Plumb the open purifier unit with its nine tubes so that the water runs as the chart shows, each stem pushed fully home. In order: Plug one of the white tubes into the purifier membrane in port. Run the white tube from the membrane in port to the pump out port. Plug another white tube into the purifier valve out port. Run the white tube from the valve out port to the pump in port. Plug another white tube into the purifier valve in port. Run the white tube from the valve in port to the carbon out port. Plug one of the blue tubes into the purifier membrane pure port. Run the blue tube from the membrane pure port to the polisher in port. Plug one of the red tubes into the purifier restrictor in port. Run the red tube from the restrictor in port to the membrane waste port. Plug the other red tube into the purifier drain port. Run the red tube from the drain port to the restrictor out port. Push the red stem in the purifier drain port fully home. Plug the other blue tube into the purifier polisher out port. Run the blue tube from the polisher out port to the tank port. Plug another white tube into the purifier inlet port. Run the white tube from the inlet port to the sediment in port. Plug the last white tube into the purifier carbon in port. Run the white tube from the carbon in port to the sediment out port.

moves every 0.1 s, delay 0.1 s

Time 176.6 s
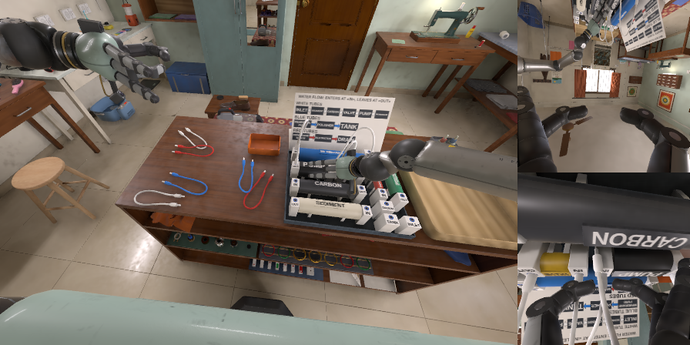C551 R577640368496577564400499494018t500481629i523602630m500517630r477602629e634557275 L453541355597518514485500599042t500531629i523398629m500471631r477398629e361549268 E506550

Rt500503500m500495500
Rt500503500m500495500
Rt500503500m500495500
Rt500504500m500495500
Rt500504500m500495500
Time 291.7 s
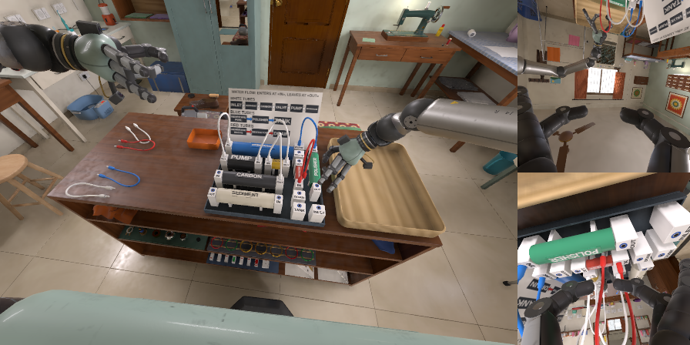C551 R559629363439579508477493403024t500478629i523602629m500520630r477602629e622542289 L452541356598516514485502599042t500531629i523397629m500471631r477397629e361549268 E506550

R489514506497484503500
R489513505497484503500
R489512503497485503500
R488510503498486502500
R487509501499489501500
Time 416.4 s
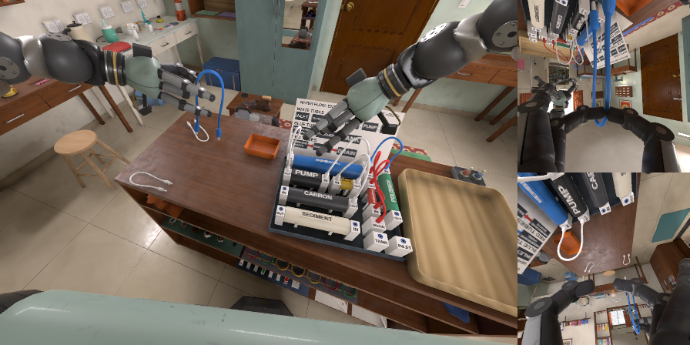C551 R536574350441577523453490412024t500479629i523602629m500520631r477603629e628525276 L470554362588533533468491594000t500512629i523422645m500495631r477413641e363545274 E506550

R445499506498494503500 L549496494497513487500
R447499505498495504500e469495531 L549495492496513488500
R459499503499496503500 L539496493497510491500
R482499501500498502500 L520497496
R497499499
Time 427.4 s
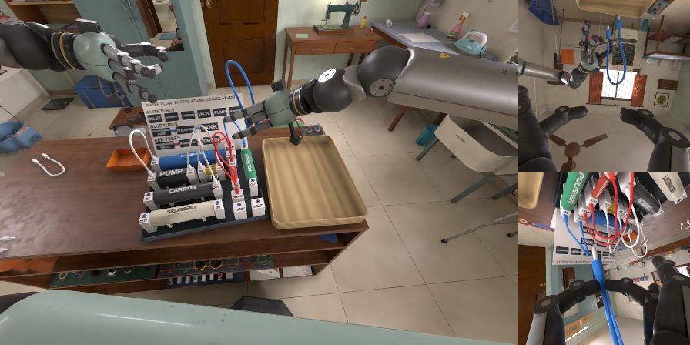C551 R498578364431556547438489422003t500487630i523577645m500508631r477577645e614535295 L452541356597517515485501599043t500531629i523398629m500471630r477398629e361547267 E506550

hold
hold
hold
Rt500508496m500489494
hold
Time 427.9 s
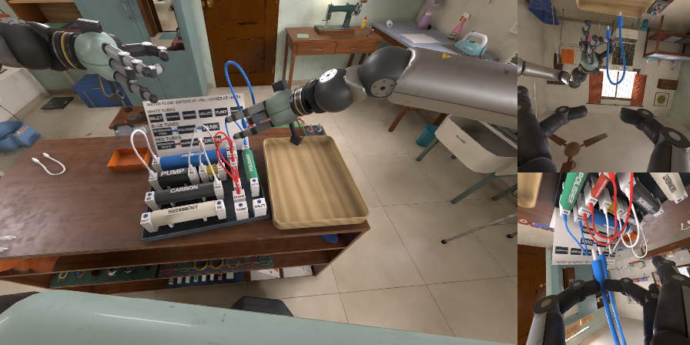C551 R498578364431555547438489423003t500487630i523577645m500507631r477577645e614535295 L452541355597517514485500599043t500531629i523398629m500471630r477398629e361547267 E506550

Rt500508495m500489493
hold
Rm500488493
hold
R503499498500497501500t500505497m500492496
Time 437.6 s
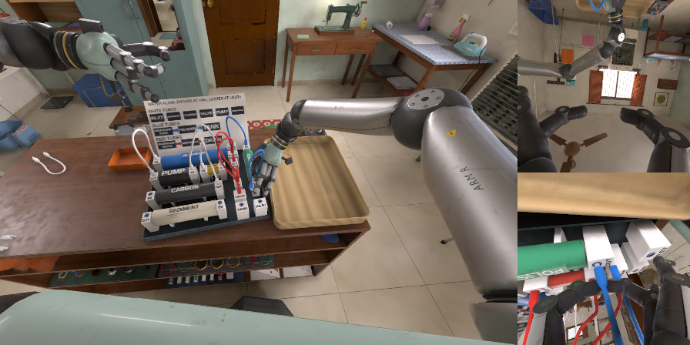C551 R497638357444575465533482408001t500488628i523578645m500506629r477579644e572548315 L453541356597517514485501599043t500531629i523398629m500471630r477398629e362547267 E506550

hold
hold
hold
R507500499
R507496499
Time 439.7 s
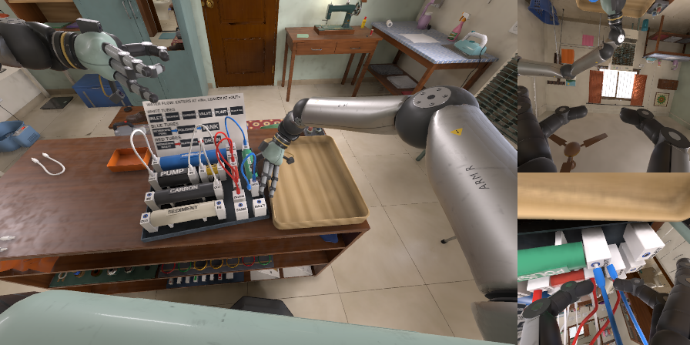C551 R498637357443574465533481407026t500477629i523602629m500520630r477602629e572547314 L453541355597517514485501599043t500531629i523398629m500471630r477398629e361547266 E506550

hold
R501499498501499500500
R502498499504494501500
R503496500507488501500
R503495501508486501500
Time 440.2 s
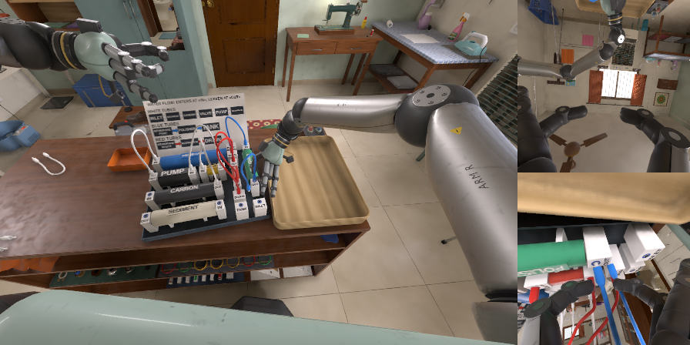C551 R499636357447577464544488411024t500478629i523603629m500520631r477603629e570545314 L453541355597517515485501599043t500531629i523398629m500471630r477398629e361547266 E506550

R502495500507487501500
R502497500505491501500
hold
R501499499
hold
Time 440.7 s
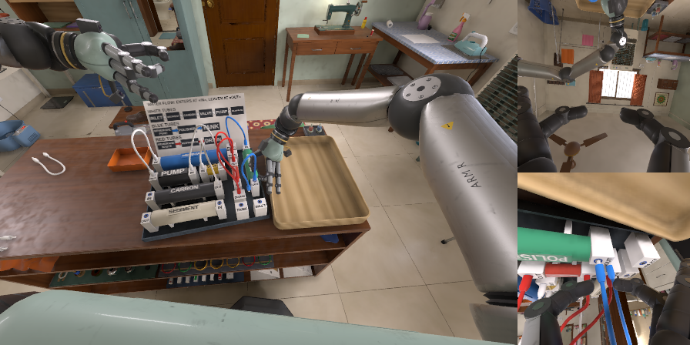C551 R499635358450578463553493415024t500478629i523603629m500520631r477603629e567543314 L453541355597517515485501599043t500531629i523398629m500471630r477398629e361547266 E506550

R500499498t500503500m500498500
R498497496t500506500m500495500
R496496494
Rm500495500
R500498498t500503500m500495500
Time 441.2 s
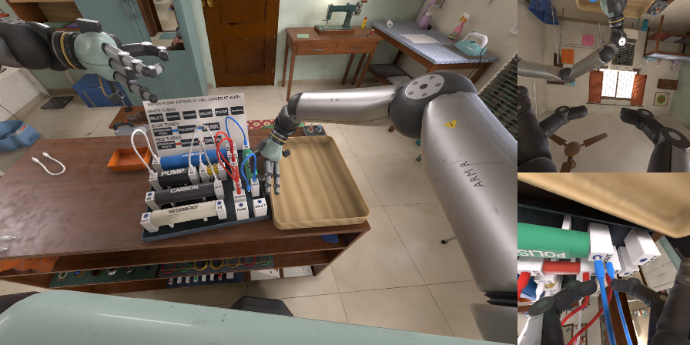C551 R498634356450578463553493415015t500483629i523603629m500515631r477603629e568542314 L453541355597517514485500599043t500531629i523398629m500471630r477398629e361547266 E506550

Rt500503500m500495500
Rt500503500m500495500
Rt500504500m500495500
Rt500504500m500495500
Rt500504500m500495500
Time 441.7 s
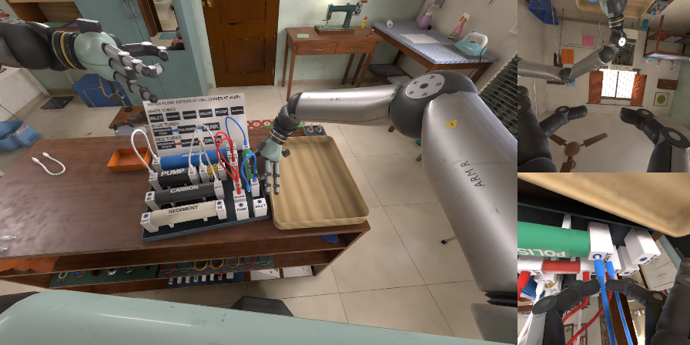C551 R498634356450578463553493415005t500487629i523603629m500509631r477603629e567542314 L453541355597517515485501599043t500531629i523398629m500471630r477398629e361547266 E506550

Rt500505500m500495500
Rt500500499m500499499
Rt500504497i500498501m500493496r500498502
Rt500508494i500495504m500487491r500495504
Rt500511493i500494505m500483489r500494505
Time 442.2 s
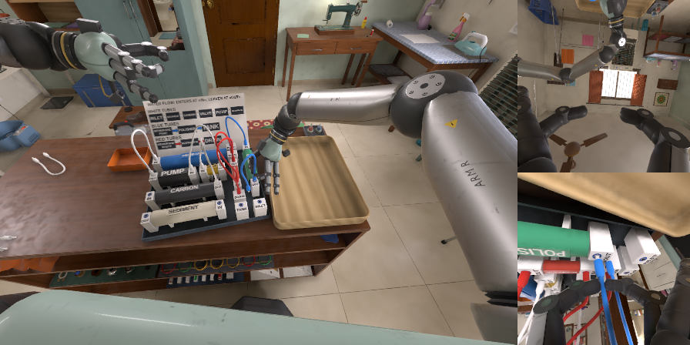C551 R498634356450578463553493415001t500488629i523600631m500507630r477600631e567542314 L453541355597517515485501599043t500531629i523398629m500471630r477398629e361547266 E506550

Ri500494505r500494505
Ri500494505r500494505
Ri500494505r500494505
R501500498i500493505r500493505
R502504498i500493504r500493504
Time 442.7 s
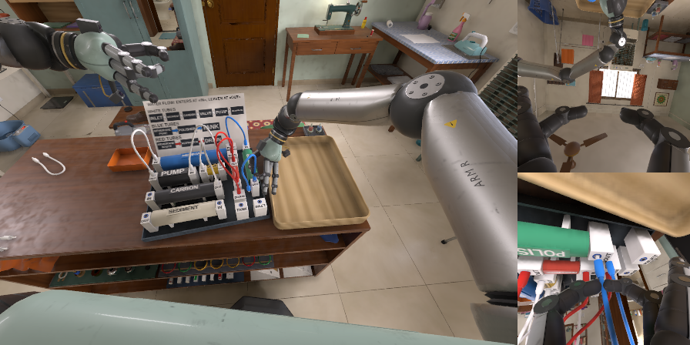C551 R498634356450578463553493415001t500488629i523591639m500507630r477591638e567542314 L453541355597517515485501599043t500531629i523398629m500471630r477398629e361547266 E506550

R502506498i500495503r500493504
R502505498i500494503r500493504
Ri500493504r500493504
Rr500494503
Ri500495503
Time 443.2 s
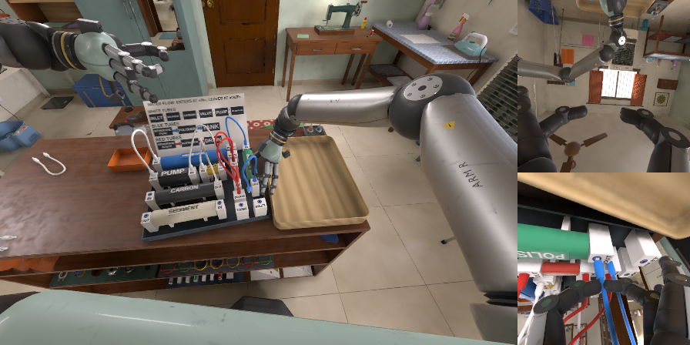C551 R498635357450578463553494415001t500488628i523582644m500507630r477581644e568542315 L453541355597517515485500599043t500531629i523398629m500471630r477398629e361547267 E506550

Rr500497501
R503505500r500497501
R504507502
R505511500m500485491
R505515498i500500499
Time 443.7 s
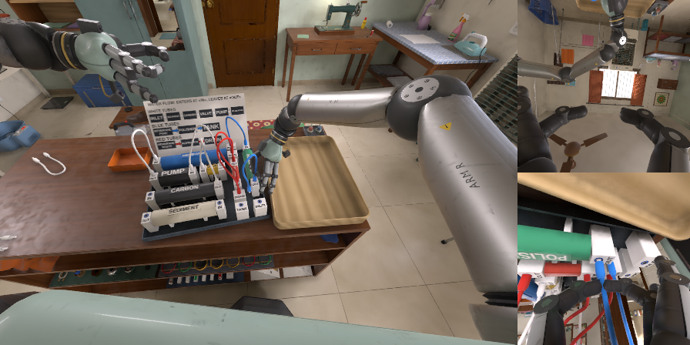C551 R499636358450578463553494416000t500489627i523580645m500507629r477578645e567543315 L453541356597517515485500599043t500531629i523398629m500471630r477398629e362547267 E506550

R505516497t500509496
R504517496
R504517496i500498501m500485493
R503518495i500498501
R502519495
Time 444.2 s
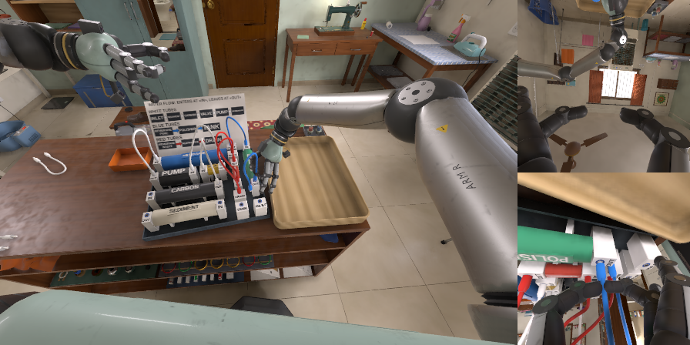C551 R498637359450578464553495416000t500489625i523578645m500507627r477578645e567544316 L453541356597517515485500599043t500531629i523398629m500471630r477398629e362547268 E506550

R502519494t500508499
Rm500485495
R503518494
R502512495
R502507497
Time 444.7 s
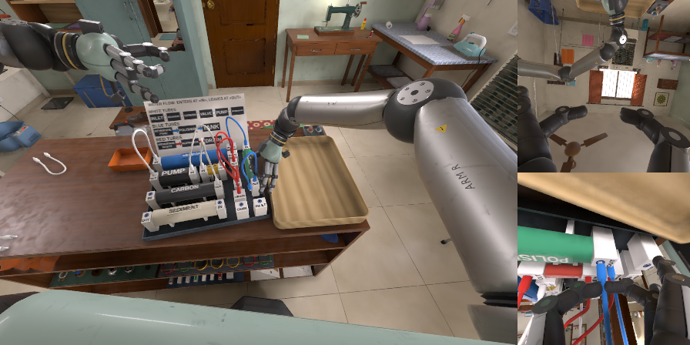C551 R498637359450579464553495415000t500489624i523578645m500507627r477578645e566544316 L453541356597517515485500599043t500531629i523398629m500471630r477398629e362547268 E506550

R502507497
hold
hold
hold
hold
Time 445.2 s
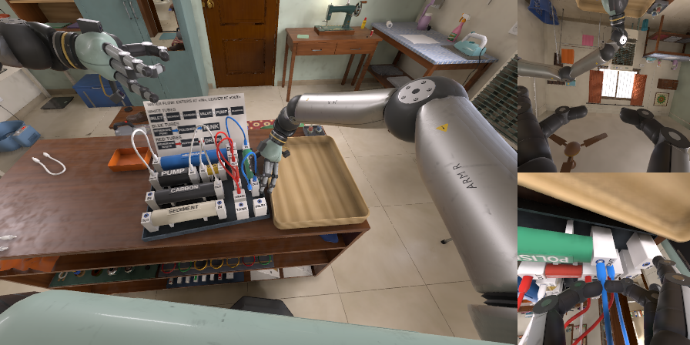C551 R498636358450578463553494415000t500489626i523578645m500507628r477578645e566544315 L453541356597517515485500599043t500531629i523398629m500471630r477398629e361547267 E506550

Rm500484493
R502506496
R502500496
R501496497
R501497498m500485491
Rm500485490
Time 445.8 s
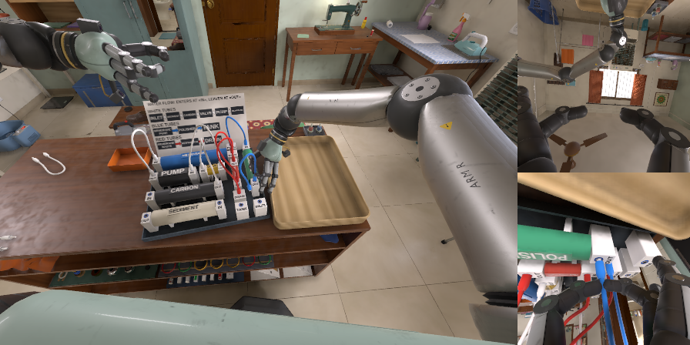C551 R498635357450578463553493415000t500489628i523578645m500507631r477578645e567542314 L453541355597517514485501599043t500531629i523398629m500471630r477398629e361547267 E506550

Rt500509495
hold
hold
hold
hold
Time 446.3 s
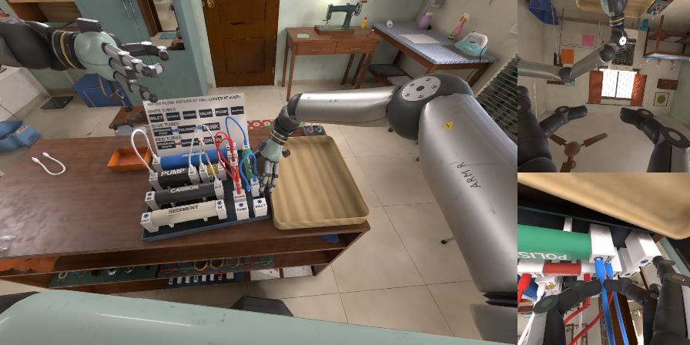C551 R498635357450578463553493415000t500489628i523578645m500507631r477578645e567543314 L453541355597517515485500599043t500531629i523398629m500471630r477398629e361547267 E506550

hold
R502504498
R502507497
R502506497
hold
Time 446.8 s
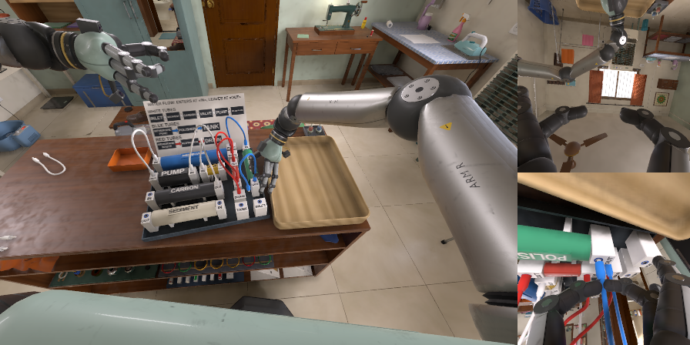C551 R498636357450578463553494415000t500489627i523578645m500507630r477578645e567543315 L453541355597517515485500599043t500531629i523398629m500471630r477398629e361547267 E506550

hold
hold
hold
hold
R500507497
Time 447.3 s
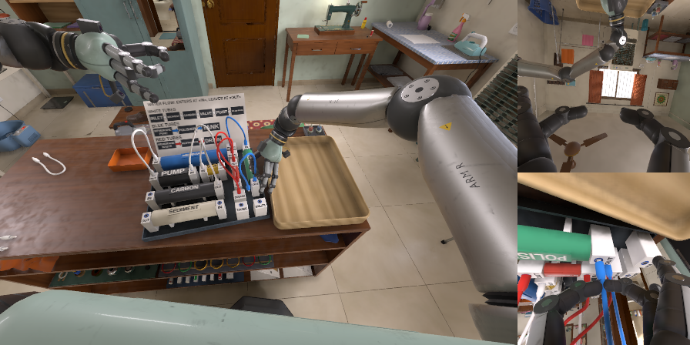C551 R498636357450578463553494415000t500489627i523578645m500507630r477578645e567543315 L453541356597517515485500599043t500531629i523398629m500471630r477398629e361547267 E506550

R499509497
R501513496
R503516496t500508497
R504517496
R503518496
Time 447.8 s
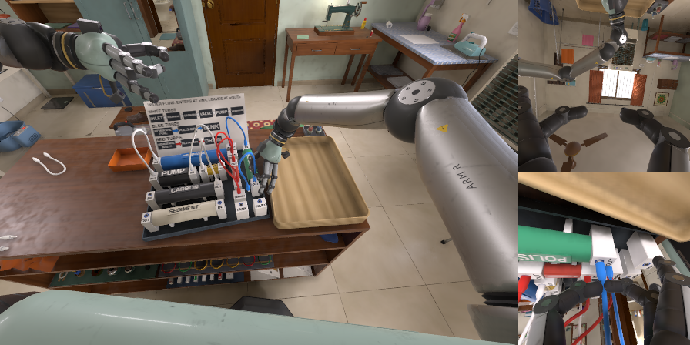C551 R498637358450578464553495415000t500490625i523578645m500507628r477578645e567544316 L453541356597517515485500599043t500531629i523398629m500471630r477398629e362547268 E506550

R503519495m500485493
R502519494
R501520494
R501521494
R501521493
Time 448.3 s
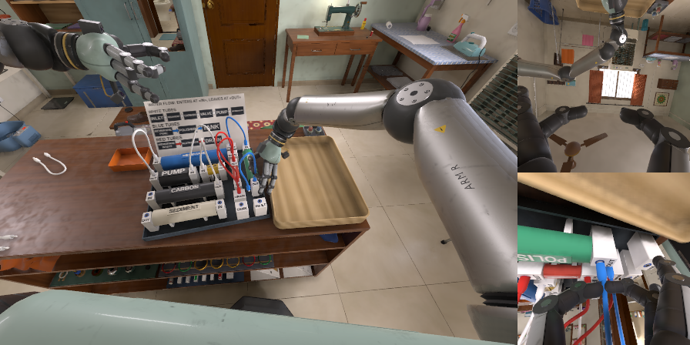C551 R497638358450579464553495415000t500490624i523578645m500508627r477578645e566545316 L453541356597517515485500599043t500531629i523398629m500471630r477398629e361547268 E506550

R501518494
R501510496
R500505497
R500504497
hold
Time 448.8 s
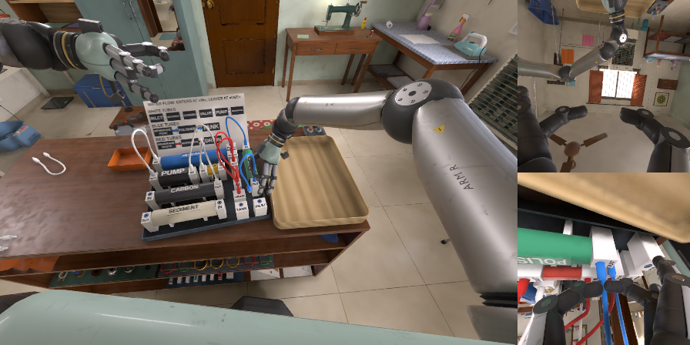C551 R497638358450579463553494415000t500490625i523578645m500507629r477578645e566544315 L453541356597517515485501599043t500531629i523398629m500471630r477398629e361547267 E506550

hold
hold
hold
R501501497
R501497497
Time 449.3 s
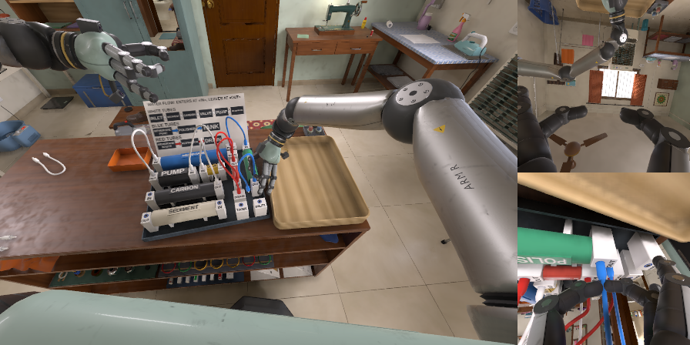C551 R497637357450578463553493415000t500490626i523578645m500507630r477578645e566544315 L453541356597517515485500599043t500531629i523398629m500471630r477398629e361547267 E506550

R500497497m500484491
hold
Rt500506498m500489493
Rt500504499m500492495
Rm500491494
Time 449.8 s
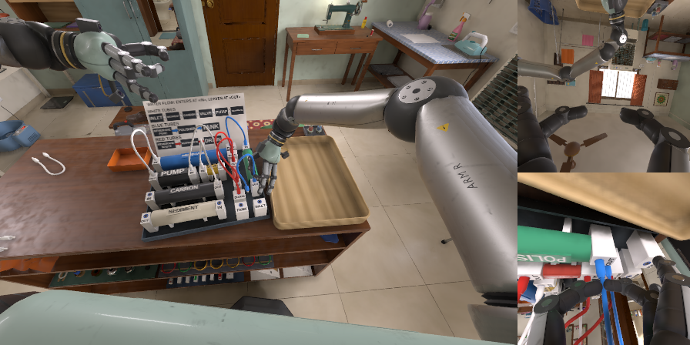C551 R497637357450578463553493415000t500489628i523578645m500507631r477578645e566544314 L453541355597517515485500599043t500531629i523398629m500471630r477398629e361547266 E506550

Rt500506498m500489493
Rt500506497m500488492
Ri500501500r500501500
Rt500502499i500508496m500495495r500508496
Rt500494500i500514492m500506498r500517491
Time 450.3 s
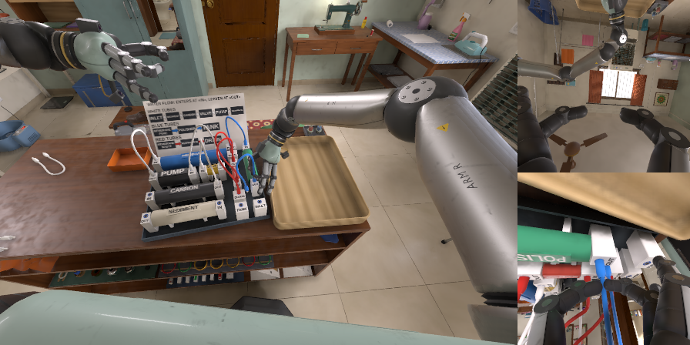C551 R497637357450578463553493415001t500489627i523581643m500507631r477581643e566544314 L453541355597517515485501599043t500531629i523398629m500471630r477398629e361547266 E506550

Rt500490501i500519488m500512499r500515491
R501499498t500489502i500514491m500513500r500513491
Rt500491502i500511492m500509501r500509493
Rt500496501i500508494r500509493
Rm500501500
